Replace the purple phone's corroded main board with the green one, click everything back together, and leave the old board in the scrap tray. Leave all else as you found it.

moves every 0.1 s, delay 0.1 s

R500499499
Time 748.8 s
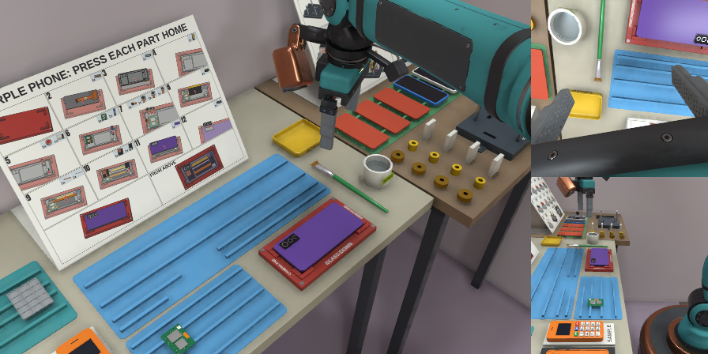C543 R533634430500600500455500411110

R500501495500495500500
R498504489500488500500
R497507482500481500500
R495510476500477500500
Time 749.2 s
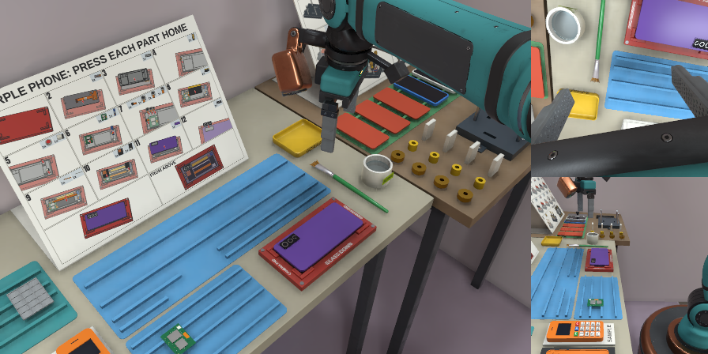C543 R533636428500600500464500407110

R494513473500476500500
R494515471500475500500
R494516471500475500500
R494516471500475500500
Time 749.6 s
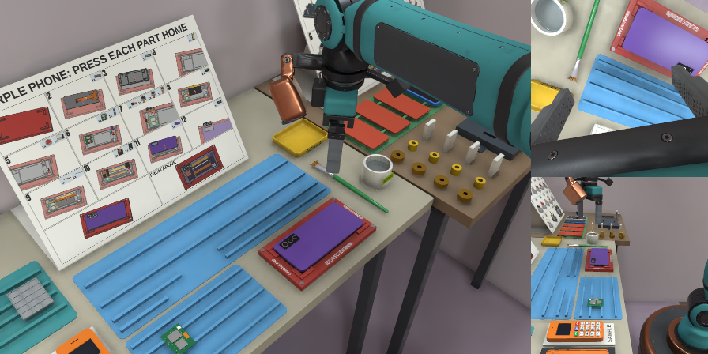C543 R531640420500600500490500401110

R494517471500475500500
R494518473500475501500
R494519473500475501500
R495520473500475501500
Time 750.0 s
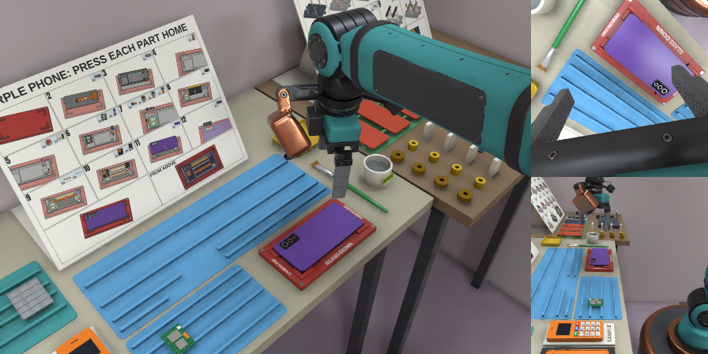C543 R528646411500600500517500401110

R495521474500476500500
R495522476500476500500
R495523478500475500500
R496525480500475500500
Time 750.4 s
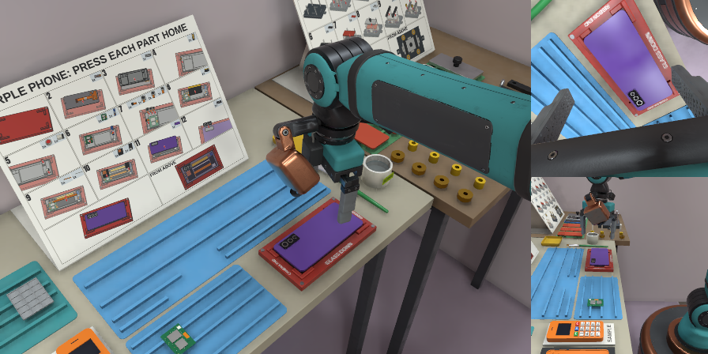C543 R527652405500600500539500408110

R497525484499476500500
R498523488500477500500
R499517493500482500500
R500510496500488500500
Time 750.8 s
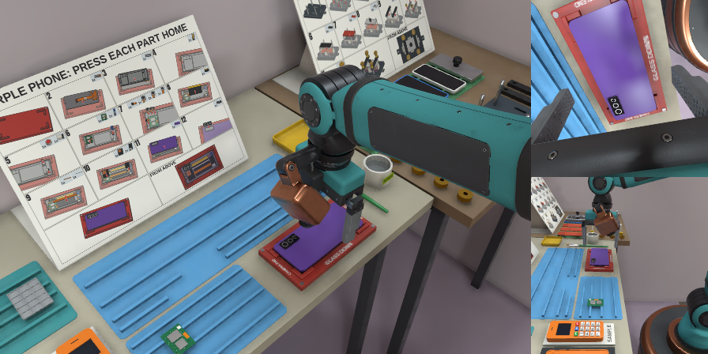C543 R526661400500600500563500423110

hold
hold
hold
hold
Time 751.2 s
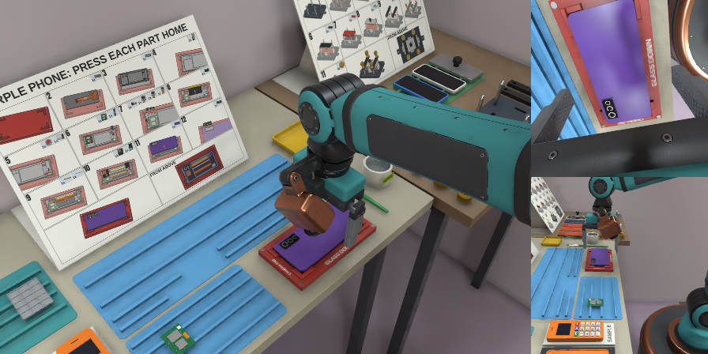C543 R526662400500600500567500426110

hold
hold
hold
R501498499
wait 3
R503505503500500500497
R504512507
R504518507500499500497
R503520504
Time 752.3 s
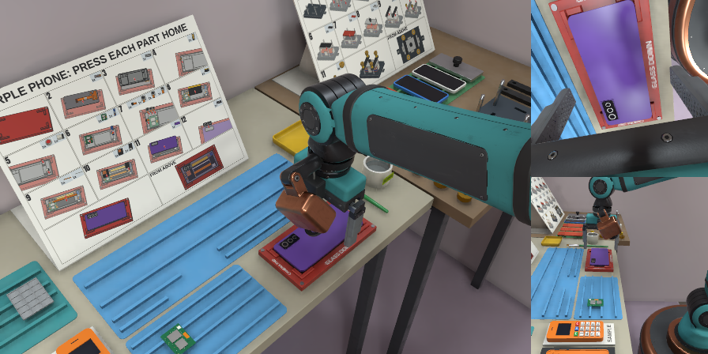C543 R526664401500600500567500426104

R502516501500499500497
R501512499
R501506499500500501497
R501503500
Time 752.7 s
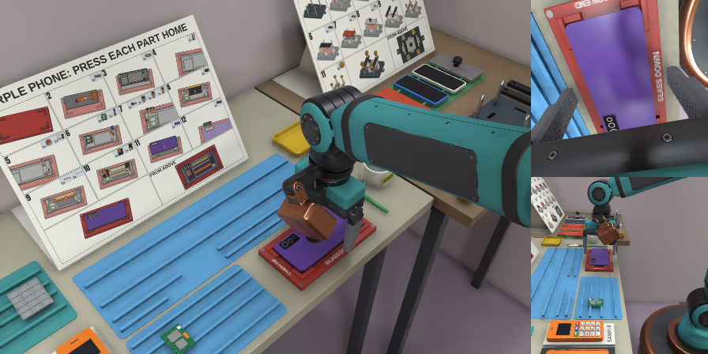C543 R527669402500600500568500426101

R501501500500500500497
hold
R500500499500500500497
hold
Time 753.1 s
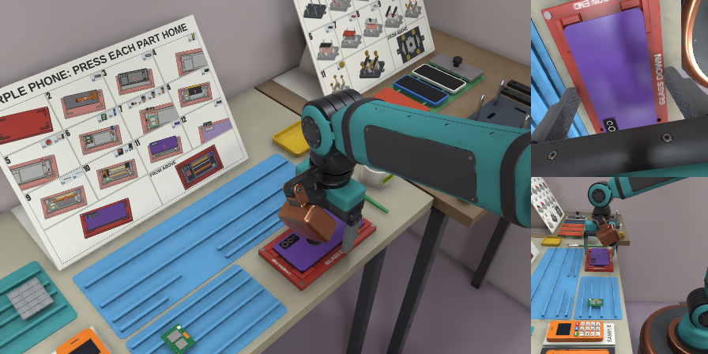C543 R527670402500600500568500426095

R500499499501500500497
hold
R501499499500500500497
hold
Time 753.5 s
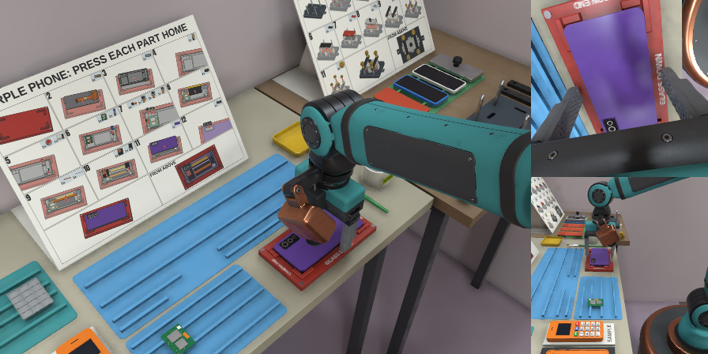C543 R527670402500600500568500426086

R501499499500500500497
hold
R500498499500500500497
hold
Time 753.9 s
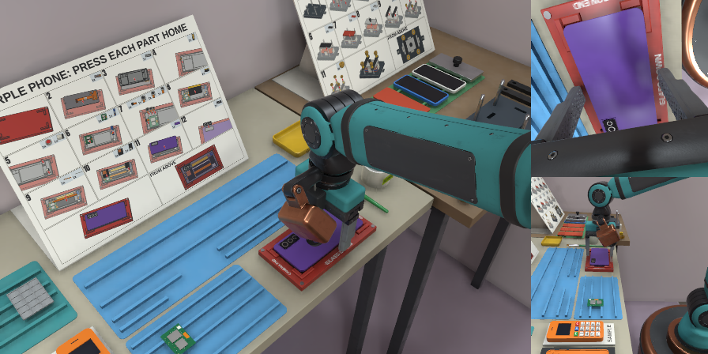C543 R527670402500600500568500426080

R501499499500500500497
hold
R501499499500500500497
hold
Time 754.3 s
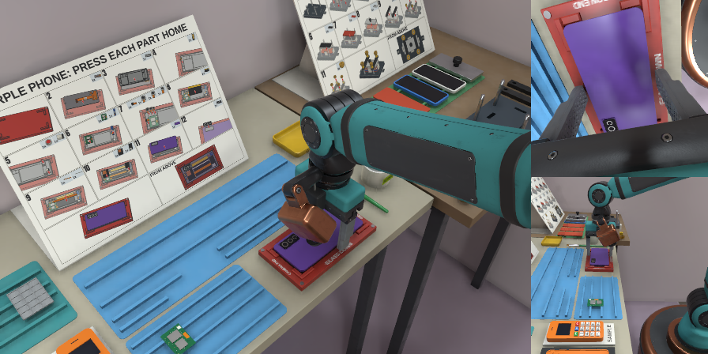C543 R527670402500600500568500426077

R500499499500500500497
hold
R501499499500500500497
hold
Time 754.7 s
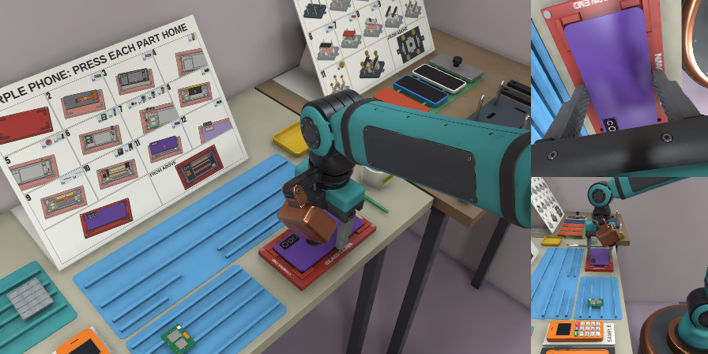C543 R527670402500600500568500426071

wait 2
R501498499500500500490
R501497499
R502497498
R503497497
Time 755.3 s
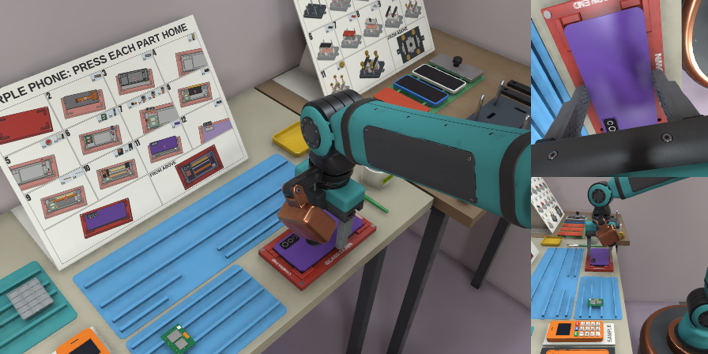C543 R527670402500600500568500426070

R505497495499500499500
R506498494498500498500
hold
hold
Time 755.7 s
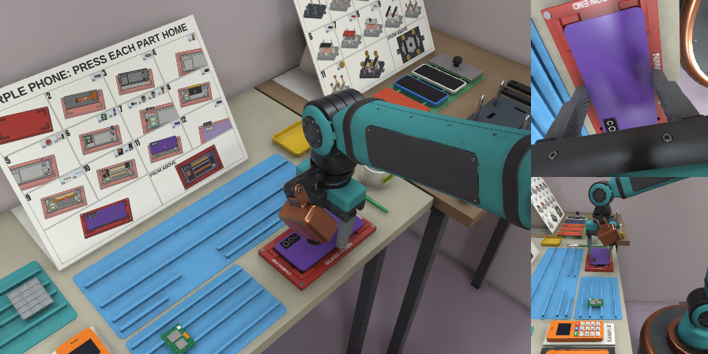C543 R527669401500600500567500426070

R502499497499500499500
R500499499500500499500
R499498500
hold
R500496500500499500500
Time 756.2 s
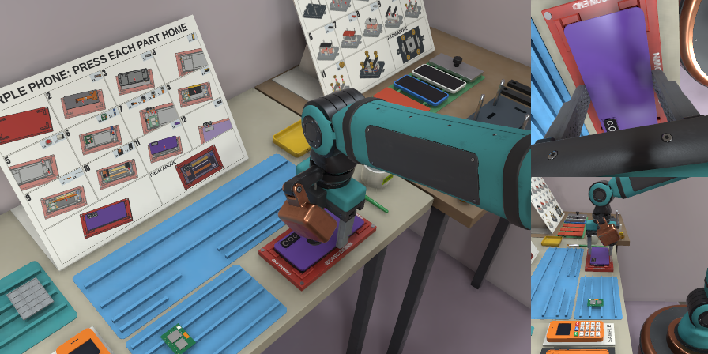C543 R527669402500600500567500426070

R499495500
R493493502
R486493504
R487494504
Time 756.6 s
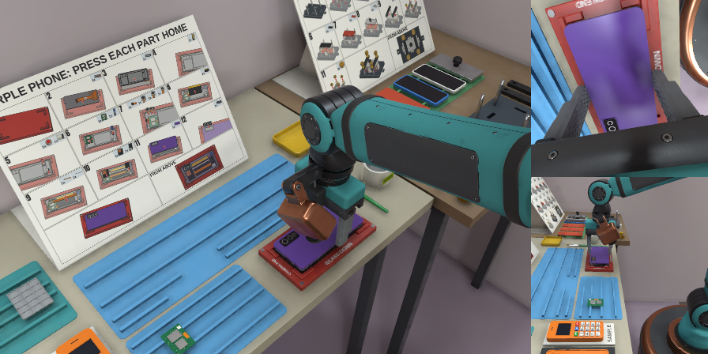C543 R525668402500600500568500426070

R491496502
hold
hold
hold
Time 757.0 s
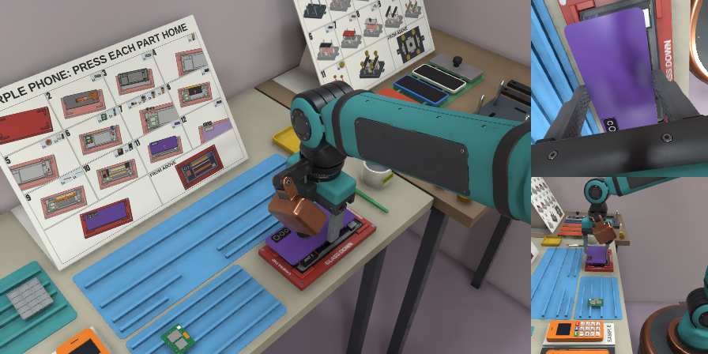C543 R523667403500600500568500426070

hold
R498497500500500500507
R494495500
R482495502
R470496503
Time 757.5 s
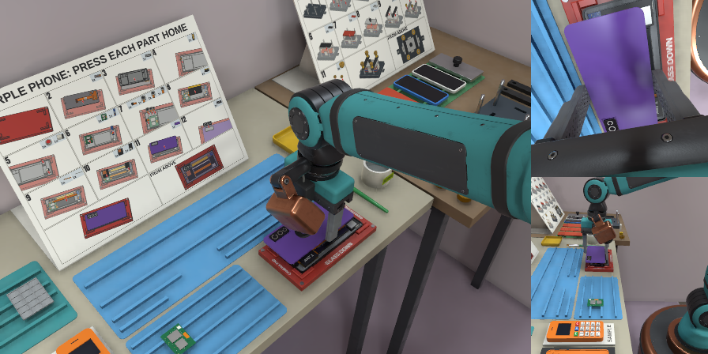C543 R522666403500600500568500426070

R453498506
R441500507
R432501508500500501507
R429502508
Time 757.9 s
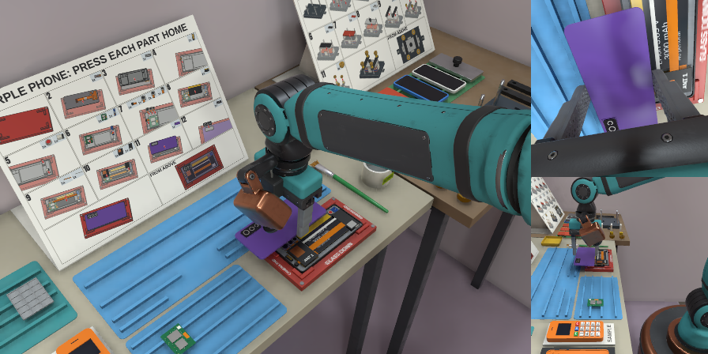C543 R505666406501600500568500426071

R428504508
R431506508
R441508506
R454510505
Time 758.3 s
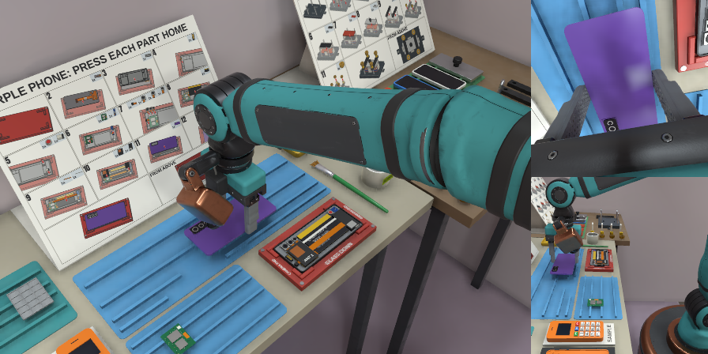C543 R484668409500600500567500426071

R470510503
R482510502
R491508500
R496506499500500500500
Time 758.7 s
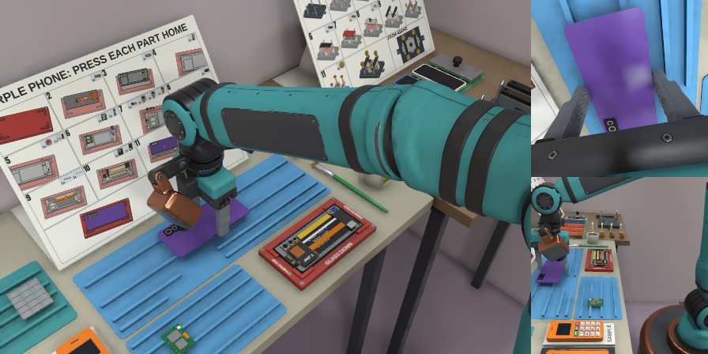C543 R476671410500600500567500426071

R499503499
hold
hold
hold
hold
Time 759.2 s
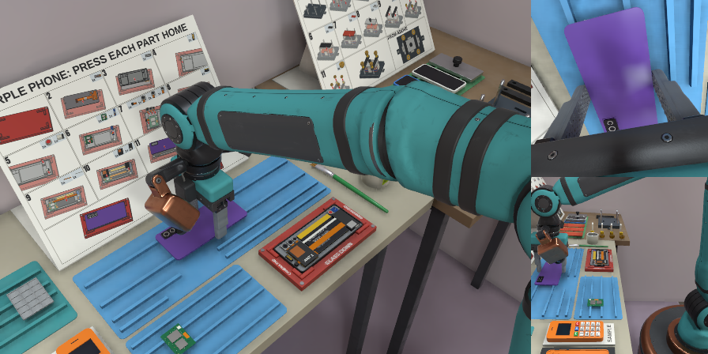C543 R475672410500600500567500426071

R500500499500500500510
hold
hold
hold
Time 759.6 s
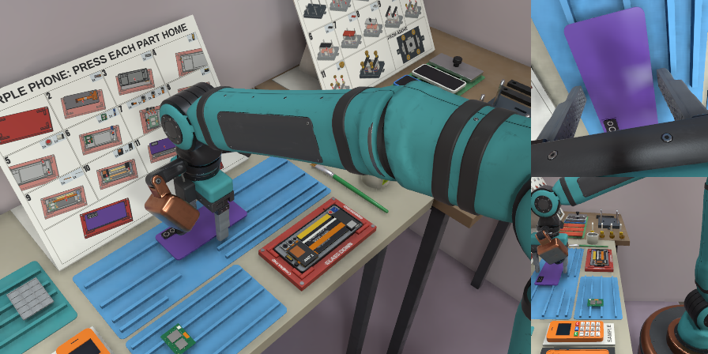C543 R475673410500600500567500426081

R501496499
R502492499
R508488499
R519485499
R534485498
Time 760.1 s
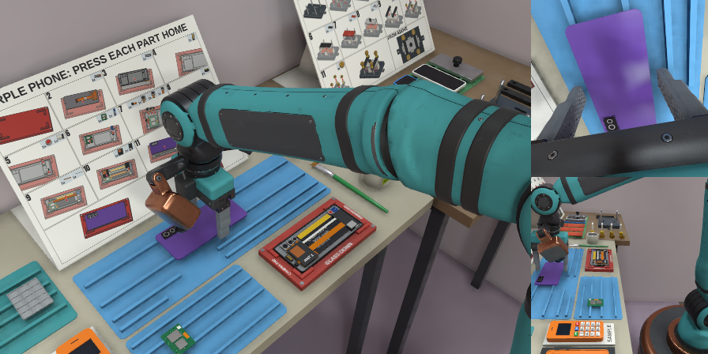C543 R477670410500600500567500426081

R550487498
R562490497500500500471
R568492497
R571494497
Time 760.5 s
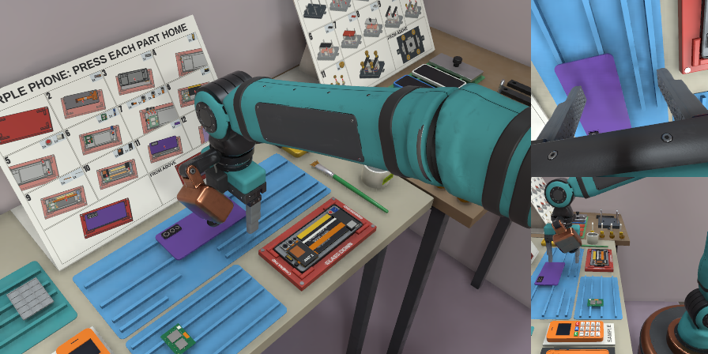C543 R494667409499600500568500426060

R572496497
R573497497
R573498497
R568499496
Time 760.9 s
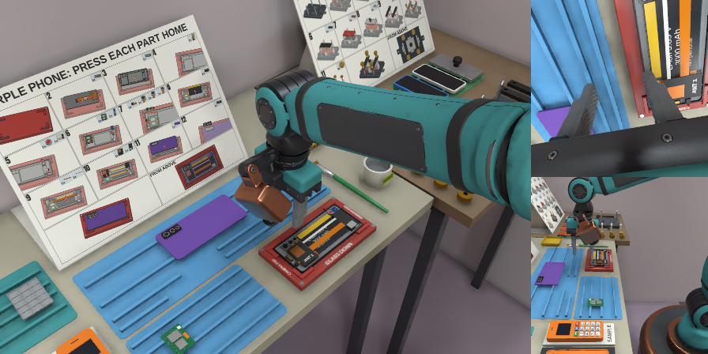C543 R516666408499600500568500426052

R560500497
R548501497
R535501498
R523501499
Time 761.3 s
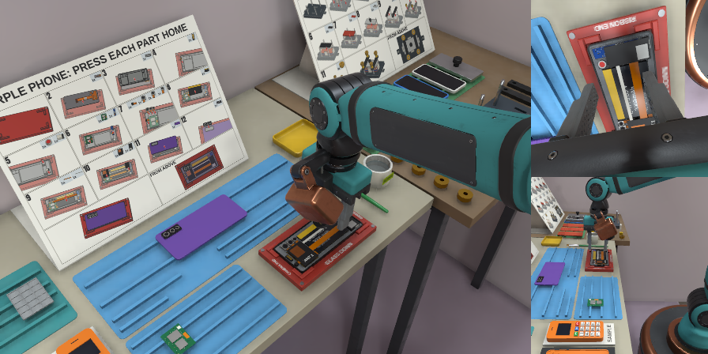C543 R532667407499600500568500426052

hold
R506500499
hold
hold
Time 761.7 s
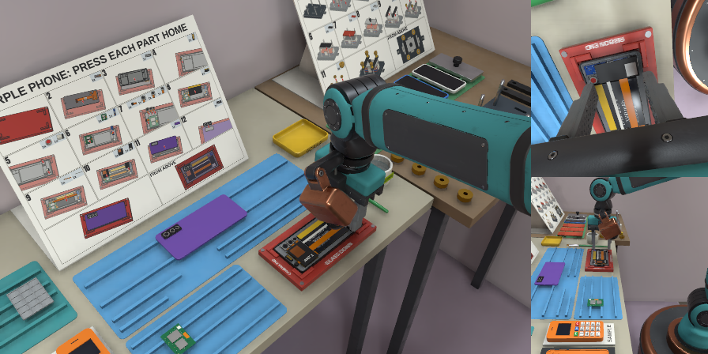C543 R535667407500600500568500426052

hold
R501502499
R501505499
R501507499
R500507500
R500505500
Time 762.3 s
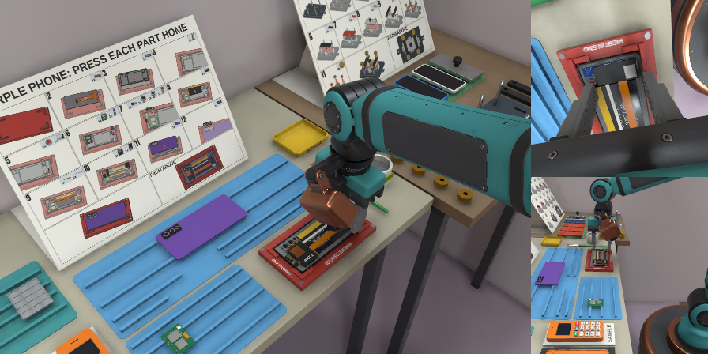C543 R535669407500600500568500426052

R500504500
hold
hold
hold
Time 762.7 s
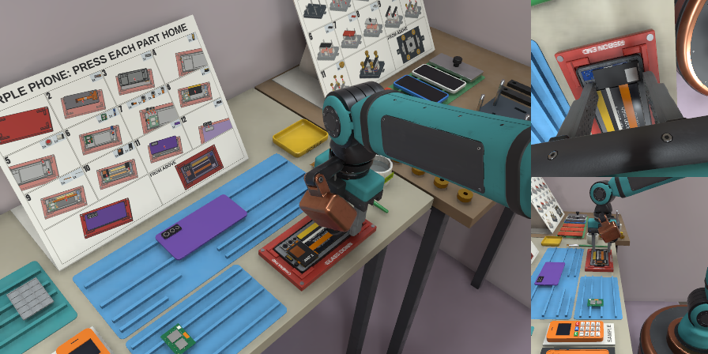C543 R535670407500600500568500426052

R501500499500500500497
hold
R501500499500500500497
hold
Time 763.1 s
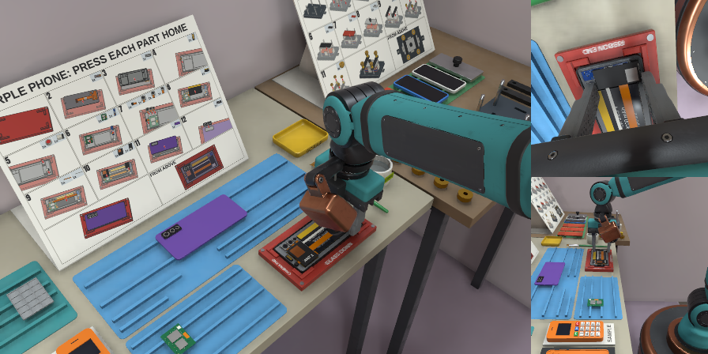C543 R535670407500600500568500426047

R501500499500500500497
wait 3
R501498499500500500490
R501497499
R500497500
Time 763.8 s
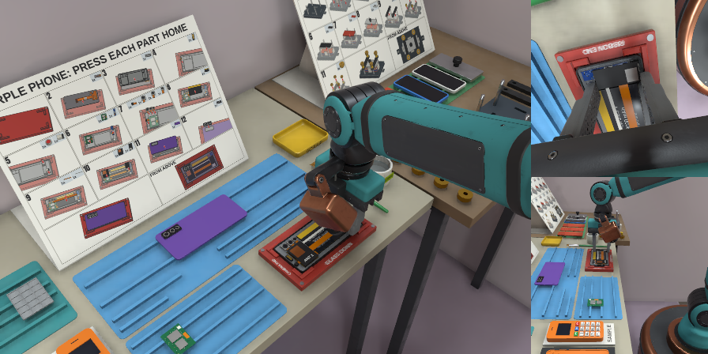C543 R535670407500600500568500426046

R499497501501500500500
R497498503501500501500
R496498503502500501500
R496498503
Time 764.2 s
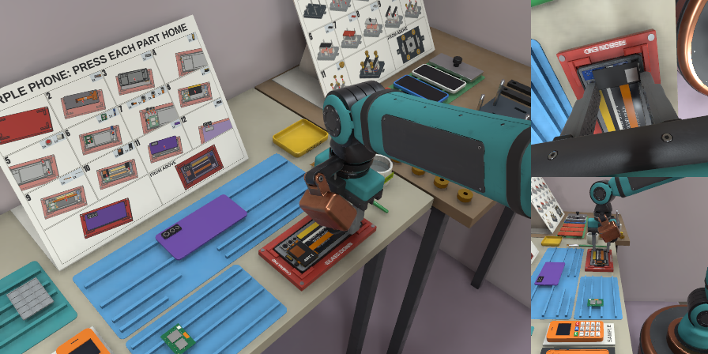C543 R535670408500600500567501426046

hold
R500499500500500501500
R502499498500499500500
R503498497
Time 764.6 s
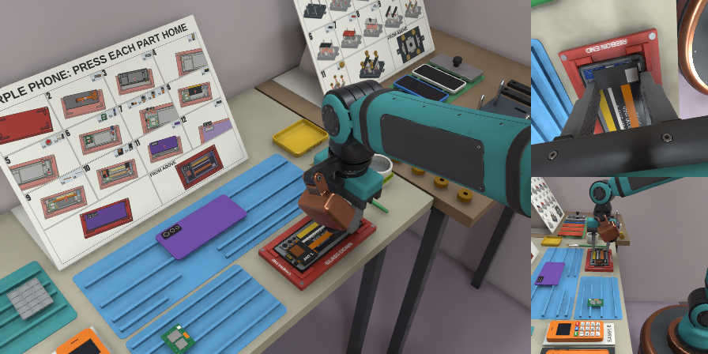C543 R535669408500600500567500426046

R502497497500499500500
R502496498500500500500
hold
R501498499
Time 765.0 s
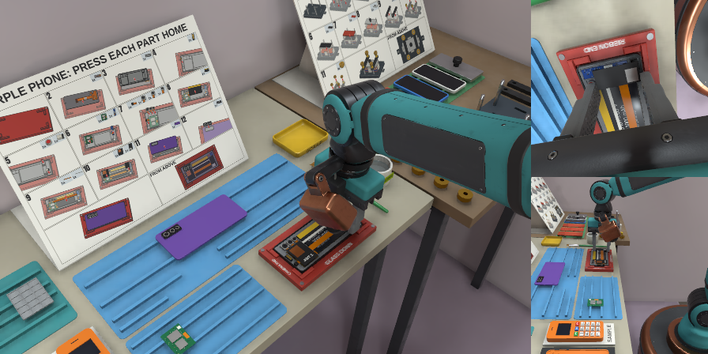C543 R535669407500600500568500426046

hold
hold
R498496499500500500507
R494494500500500501500
R484493501499500501500
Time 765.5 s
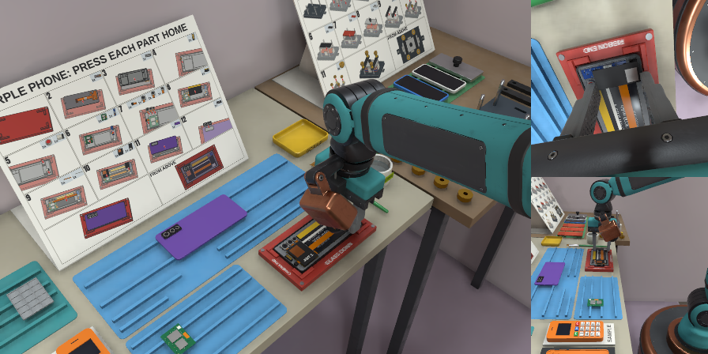C543 R535669407500600500568500426046

R473494502499500502500
R457495504498500502500
R444496505498500502507
R435497506498500502500
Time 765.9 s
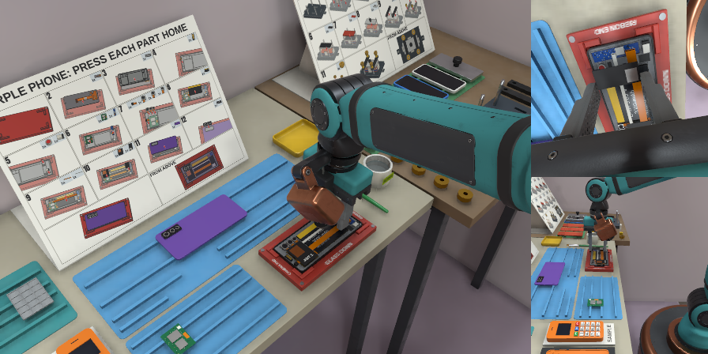C543 R526667408499600499567500426047

R432498506498500502500
R430499506498500503500
R430500506
R431502506498500503500
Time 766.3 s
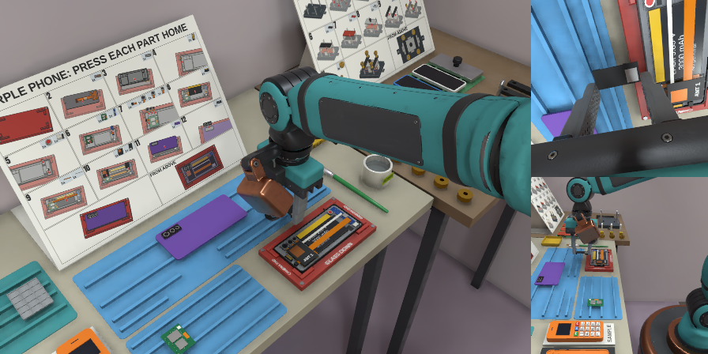C543 R505667411497600497567500426047

R435503505
R445504504498500503500
R457505503
R471506502499500503500
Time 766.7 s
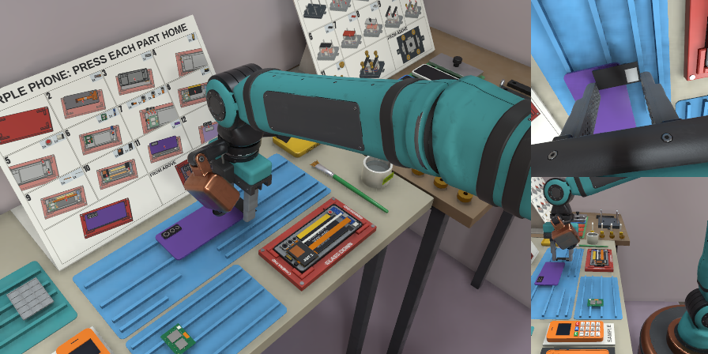C543 R487668413496600495567499426047

R482506501499500502500
R491506500
R496504500
R499502499
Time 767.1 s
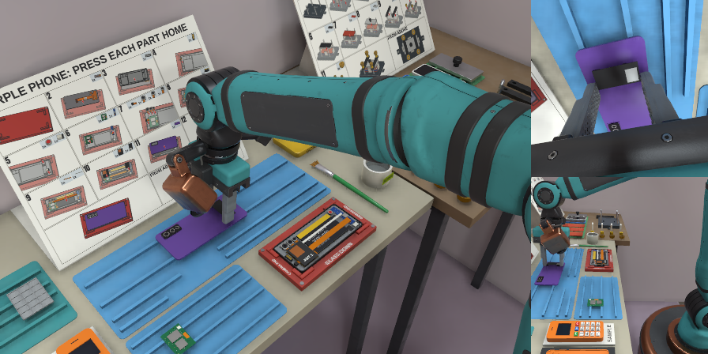C543 R480670414493600494567500426047

hold
hold
hold
R501499499500500500510
R501499499500500500507
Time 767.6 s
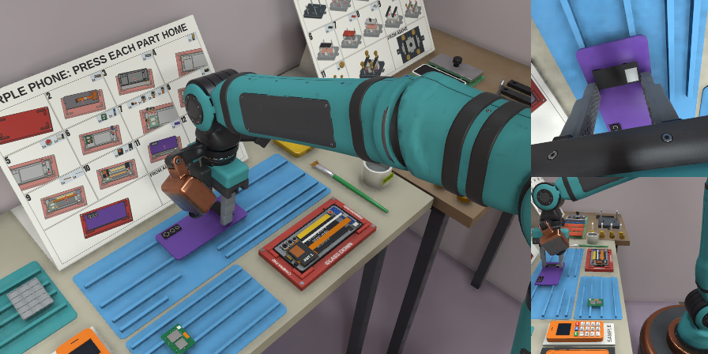C543 R479671414493600494567500426047

hold
hold
R501497499500501500500
R502493498500503500500
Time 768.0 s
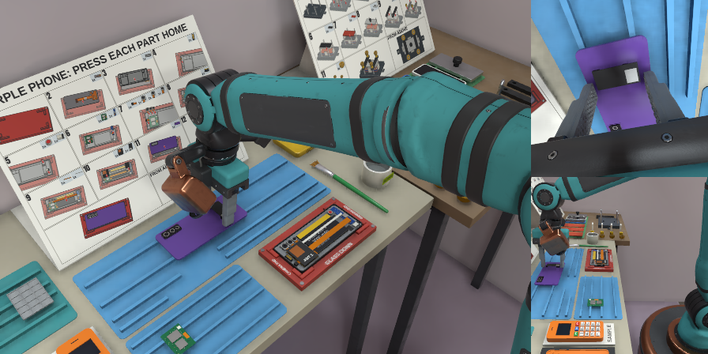C543 R480671414493600494567500426054

R505490496500508500500
R511489492500514500500
R517490488500519499500
R521493485500522499500
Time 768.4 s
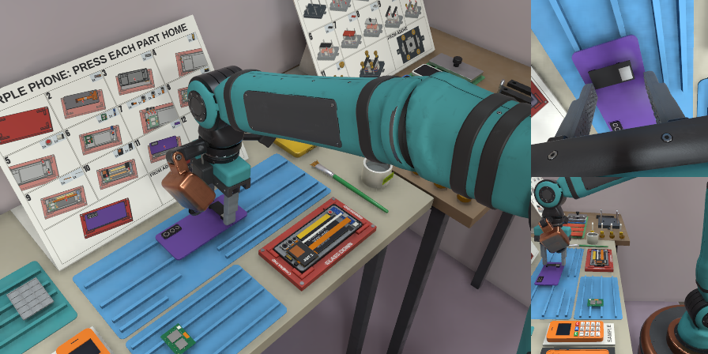C543 R482668412493600494558500419054

R523495484500524498485
R523496484500524498500
R523497484500524498500
R523496484500524498500
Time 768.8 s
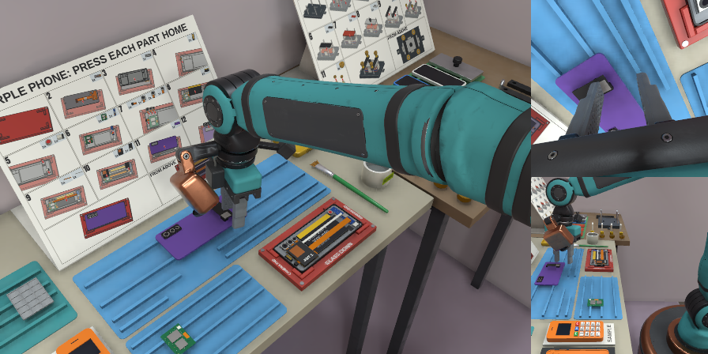C543 R489667407493600496536498407039

R524497484500524498500
R524497484500524499500
R524498484500523499500
R523498484500523499500
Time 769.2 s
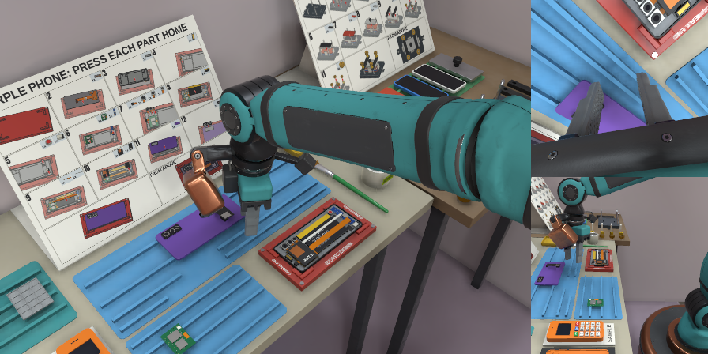C543 R495667403494600497513498401039

R523498484500523498500
R523499484500524498500
R524498484500524498500
R524499484500524498500
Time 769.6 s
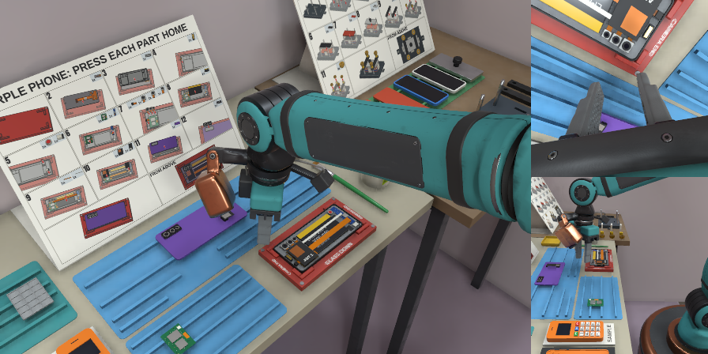C543 R502666398495600498488498401039

R524498484500524498500
R524499484500524498500
R524499484500524498500
R523499484500523498500
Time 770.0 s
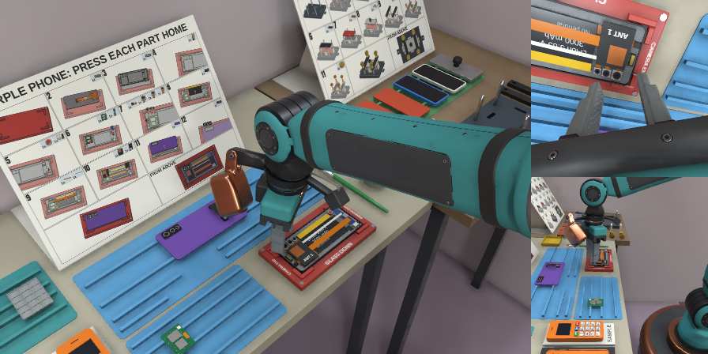C543 R510666393497600499460498408039

R523500484500523498500
R523500484500523499500
R522500485500523499500
R520500487500523499500
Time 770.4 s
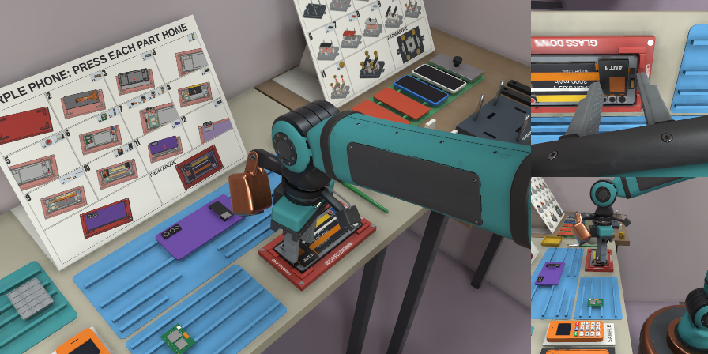C543 R517667388498600500438499421039

R515501491500518498500
R509500494500512499500
hold
hold
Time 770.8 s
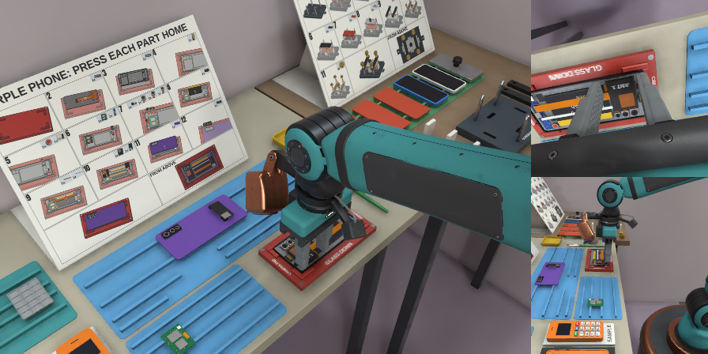C543 R521667386500600500427500432039

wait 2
R500503500
R500506500
R500508500
R501507500
